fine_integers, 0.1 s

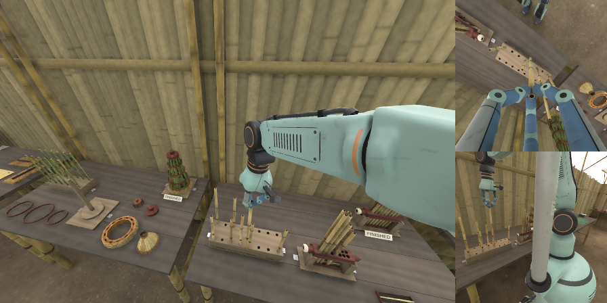R 394 208 434, 0 1 -100, -6 100 1, 6, tips 0 -10 146, 10 5 146, -10 6 146. Base. Head 11 34. Camera 58 227 854, 82 16 -56, 19 -98 0
39381,20803,43351,-867,31401,189,558,0,-957,14588,964,543,14625,-1029,564,14636,0,0,0,1900,5903

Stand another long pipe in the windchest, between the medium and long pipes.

39355,15552,44054,-1137,31413,45,1001,0,757,13561,-1293,-723,12986,1254,-740,12985,-1,2,0,1900,5903
